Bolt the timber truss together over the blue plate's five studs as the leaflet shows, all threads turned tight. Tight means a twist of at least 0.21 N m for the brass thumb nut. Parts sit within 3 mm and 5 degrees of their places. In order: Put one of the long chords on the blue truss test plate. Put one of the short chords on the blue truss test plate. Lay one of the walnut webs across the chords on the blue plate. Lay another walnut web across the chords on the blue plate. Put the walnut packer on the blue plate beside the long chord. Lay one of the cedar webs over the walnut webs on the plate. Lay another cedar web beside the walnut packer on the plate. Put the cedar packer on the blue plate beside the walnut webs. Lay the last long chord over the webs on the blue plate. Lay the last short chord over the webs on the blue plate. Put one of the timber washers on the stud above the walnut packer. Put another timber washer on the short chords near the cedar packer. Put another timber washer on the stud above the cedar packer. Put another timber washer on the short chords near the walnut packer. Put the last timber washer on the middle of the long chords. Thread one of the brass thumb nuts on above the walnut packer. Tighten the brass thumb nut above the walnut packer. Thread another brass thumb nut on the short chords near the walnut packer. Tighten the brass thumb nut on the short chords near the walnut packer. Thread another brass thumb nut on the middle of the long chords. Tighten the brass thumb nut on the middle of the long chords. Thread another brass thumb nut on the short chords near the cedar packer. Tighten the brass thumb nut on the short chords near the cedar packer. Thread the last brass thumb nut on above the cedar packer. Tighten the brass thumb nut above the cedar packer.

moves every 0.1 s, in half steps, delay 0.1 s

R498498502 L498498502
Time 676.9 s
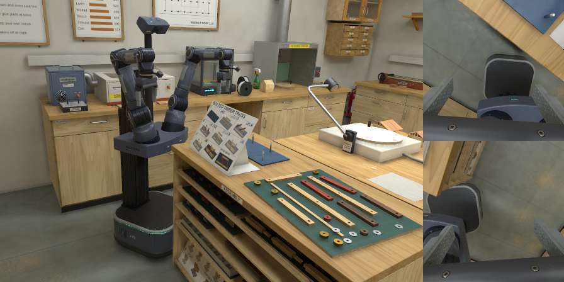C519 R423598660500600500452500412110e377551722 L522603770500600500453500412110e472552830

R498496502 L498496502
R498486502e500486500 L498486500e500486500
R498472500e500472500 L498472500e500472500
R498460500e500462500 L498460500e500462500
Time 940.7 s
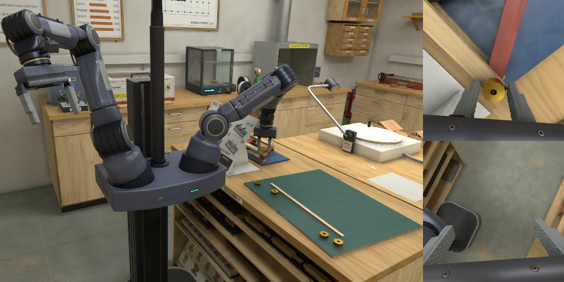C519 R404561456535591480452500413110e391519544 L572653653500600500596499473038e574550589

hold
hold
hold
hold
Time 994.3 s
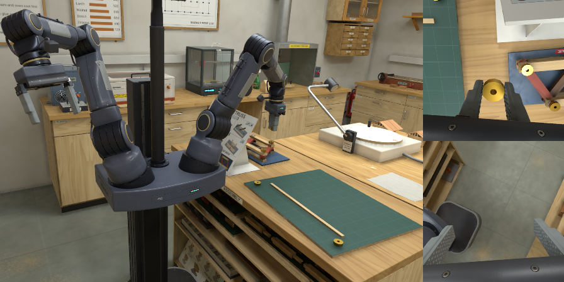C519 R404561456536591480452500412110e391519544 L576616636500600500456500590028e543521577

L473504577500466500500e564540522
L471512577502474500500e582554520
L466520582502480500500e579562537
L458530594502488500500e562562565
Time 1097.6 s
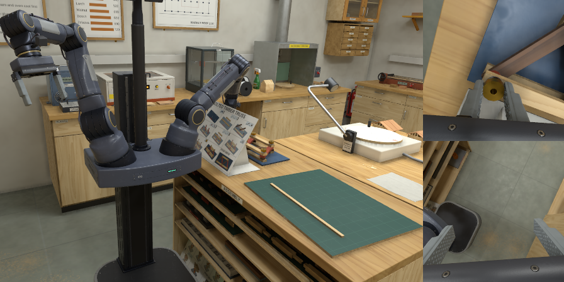C519 R378561498535591480451500413110e366519586 L531652722500600499559500419027e531546660

L502500500502612498500
L502500500502612498500
L502500500502614498500
L502500500500616498500
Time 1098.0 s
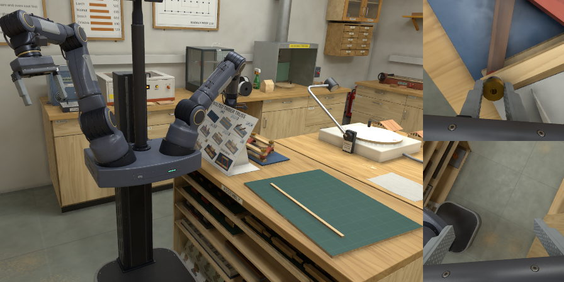C519 R378561498535591480451500413110e366519586 L531652722500600500478500402027e526543662

L502500500500614498500
L502500500502614498500
L502498500502616498500
L502498500500608498500
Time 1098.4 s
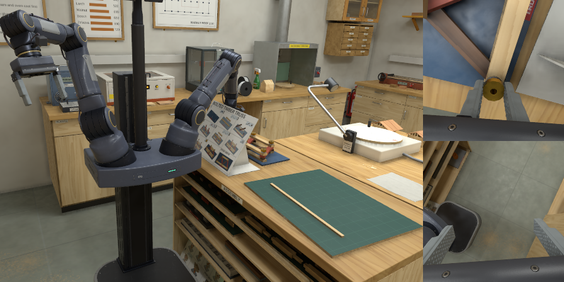C519 R378561498535591480451500413110e366519586 L531652722500600500412500453027e521541665

L502498498500566498500
hold
hold
L500498498500500498500
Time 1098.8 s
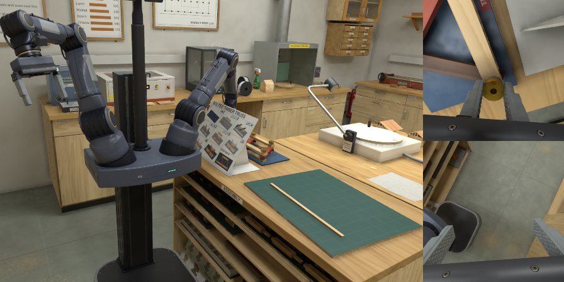C519 R378561498535591480451500413110e366519586 L531652722500600500400500491027e520541665

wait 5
L499498496
hold
hold
L499498496500500498511
hold
hold
hold
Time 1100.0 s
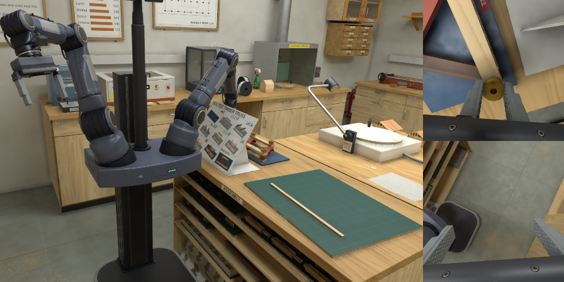C519 R378561498535591480451500413110e366519586 L531652722500600499400500491038e519541665

hold
hold
L500498498500474500500
L500498498500430500500
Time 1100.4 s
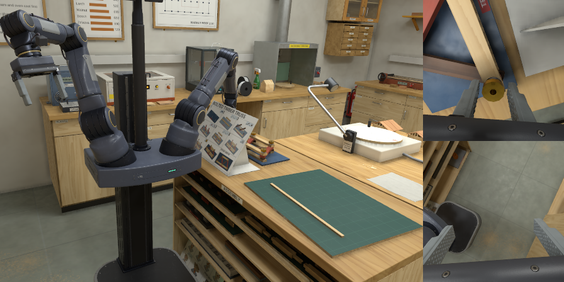C519 R378561498535591480451500413110e366519586 L531652722501600499401500484038e520541665

L500500498500398500500
L500500498500388500500
L500498498498388500500e530512486
L500498498498386500500
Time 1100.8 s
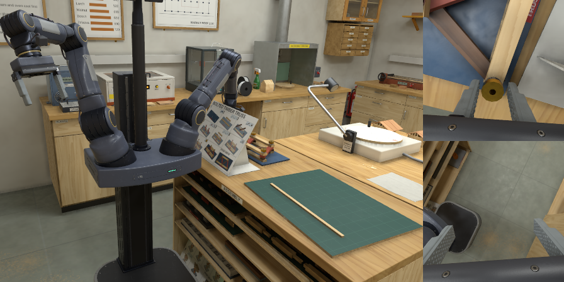C519 R378561498535591480451500413110e366519586 L531652722501600500442500418038e525542663

L502500500498386502500
L500500498498388502500
L500498498500390500500
L498498498500388500500
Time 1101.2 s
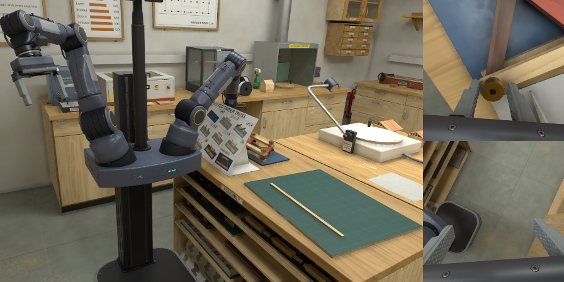C519 R378561498535591480451500413110e366519586 L531652722501600500523500403038e530545660

L498500500498388500500
L500500500498386500500
L500500498500386500500
L500498498500386500500
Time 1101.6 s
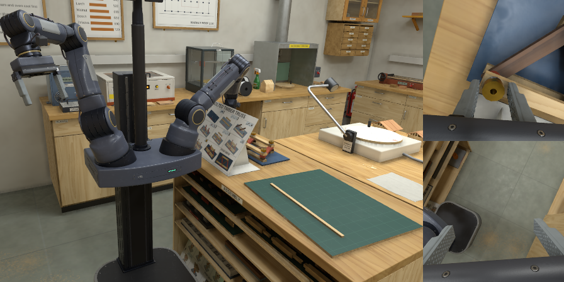C519 R378561498535591480451500413110e366519586 L531652722501600500588499452038e534548658

L500498498498386500500
L500498500498388500500
L500500500498388500500
L500500498498388500500
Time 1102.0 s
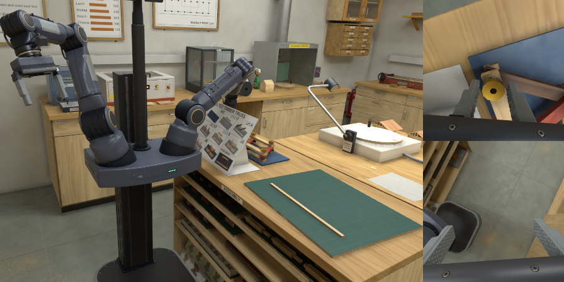C519 R378561498535591480451500413110e366519586 L531652722501600499594500535038e538552656

L498498498500386500500
L500498498500388500500
L500500498498388500500e524526489
L500500498498388500500
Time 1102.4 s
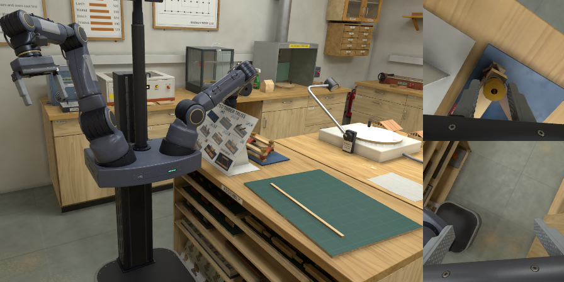C519 R378561498535591480451500413110e366519586 L531652722501600500535500594038e543556654

L500500498500390502500
L498498498500388502500
L498498500500388500500
L498498500498388498500
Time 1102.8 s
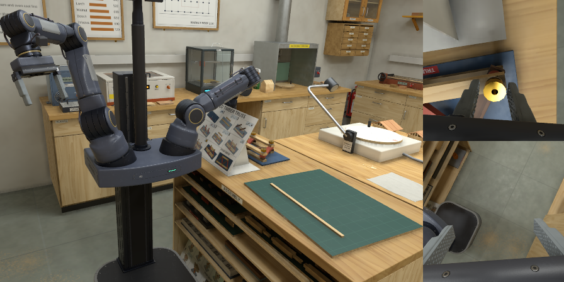C519 R378561498535591480451500413110e366519586 L531652722500600500455500589038e547560652

L500500500498412500500
L500500498500456500500
hold
hold
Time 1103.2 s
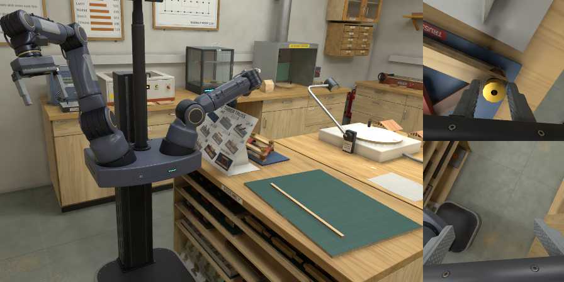C519 R378561498535591480451500413110e366519586 L531652722501600500423501564038e548562652

hold
L498498500500500500485
hold
L500498498
hold
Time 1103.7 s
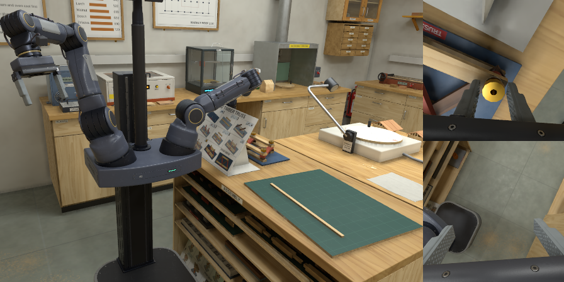C519 R378561498535591480451500413110e366519586 L531652722501600500423501564028e548562652

hold
hold
L500498498500526500494e502504500
L500498498500570500500
L500498498502602500500
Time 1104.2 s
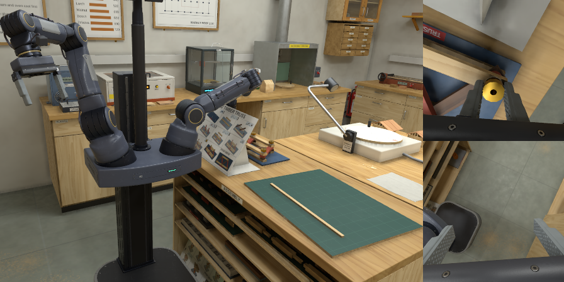C519 R378561498535591480451500413110e366519586 L531652722501600500433501574027e547562652

L500498498502612500500
L500498498502614500500
L500498498502614500500
L499498496502612500500
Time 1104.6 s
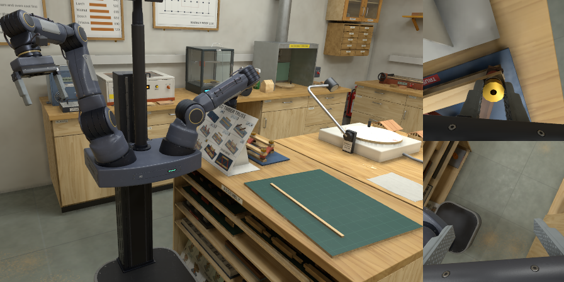C519 R378561498535591480451500413110e366519586 L531652722500600500510500599027e544557654

L501498496502612498500
L501498496500612498500
L499498496500614498500e483484507
L499498496502614498500
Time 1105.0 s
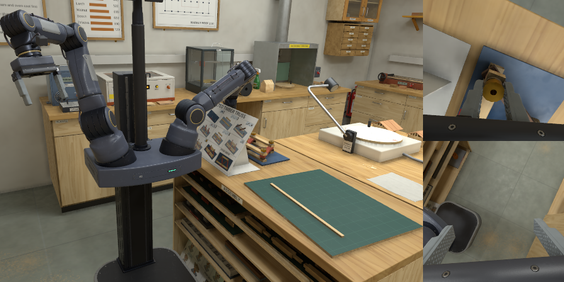C519 R378561498535591480451500413110e366519586 L531652722500600500581500559027e540553656

L499498496502612498500
L499498496502612500500
L499498496500612500500
L499498496500612498500
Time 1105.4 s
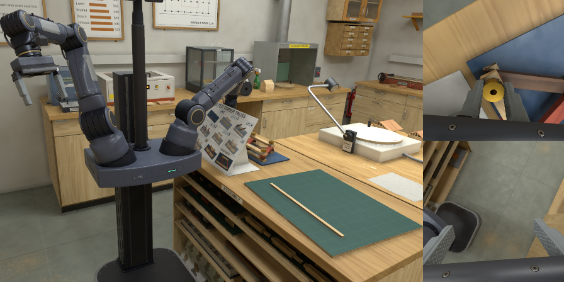C519 R378561498535591480451500413110e366519586 L531652722500600500597500478027e535549658

L499498496500612498500
L499498496500612500500
L499498496500612500500
L499498496502612498500
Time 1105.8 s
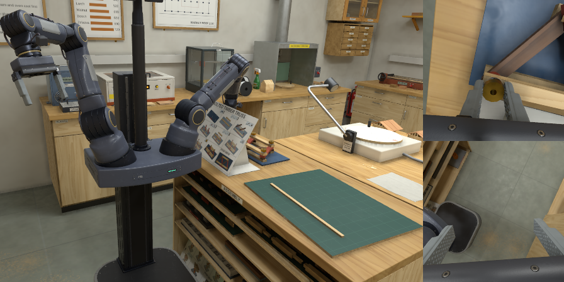C519 R378561498535591480451500413110e366519586 L531652722500600500548500412027e530546660

L499498496502612498500
L499498496502614500500
L499498496500614500500
L499498496502612500500
